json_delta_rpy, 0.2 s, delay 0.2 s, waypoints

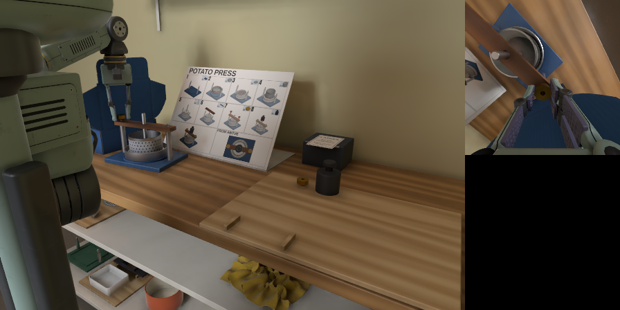R 707 317 140, 0 0 -100, -71 71 0, 27. Base. Camera -60 -438 356, 85 41 -33, 43 -90 0

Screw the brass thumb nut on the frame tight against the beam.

{"arm": {"position": {"x": 0.8, "y": 0.6, "z": 1.0}, "rotation": {"roll": -0.3, "pitch": 0.3, "yaw": -31.7}, "grip": 0.32}, "base": {"forward": -0.2, "left": -0.1, "turn_left": 0.0}}
